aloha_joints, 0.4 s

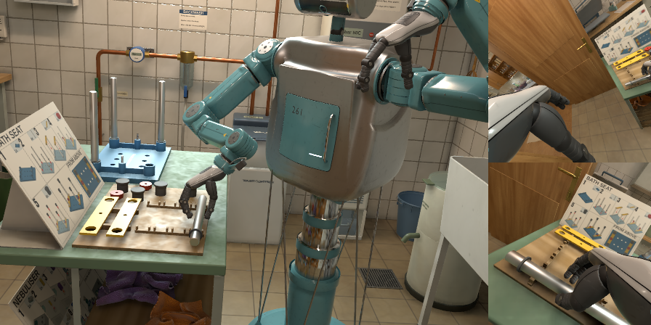R joints 48 24 -79 111 8 -101 122, 442 -85 44, 18 21 -96, 75 -67 -1, 32, tips 15 23 125, 21 71 126, 4 70 125. L joints 91 77 -30 117 99 -107 27, 354 360 474, 1 0 -100, -97 26 -1, 96, tips 15 12 123, 21 -106 124, 4 -106 125. Torso joints 351. Base. Camera 1172 852 610, -65 -69 -33, -74 66 8
[1.596, 1.339, -0.522, 2.045, 1.732, -1.863, 0.466, 1.00, 0.015, 0.012, 0.123, 0.021, -0.106, 0.124, 0.004, -0.106, 0.125, 0.845, 0.423, -1.383, 1.933, 0.131, -1.765, 2.130, 0.34, 0.015, 0.023, 0.125, 0.021, 0.071, 0.126, 0.004, 0.070, 0.125, 0.351, 0.000, 0.000, 0.000]

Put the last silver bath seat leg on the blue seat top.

[1.596, 1.339, -0.522, 2.045, 1.732, -1.862, 0.466, 1.00, 0.015, 0.012, 0.123, 0.021, -0.106, 0.124, 0.004, -0.106, 0.125, 0.833, 0.422, -1.389, 1.914, 0.117, -1.744, 2.134, 0.28, 0.015, 0.028, 0.125, 0.021, 0.067, 0.126, 0.004, 0.067, 0.125, 0.351, 0.000, 0.000, 0.000]
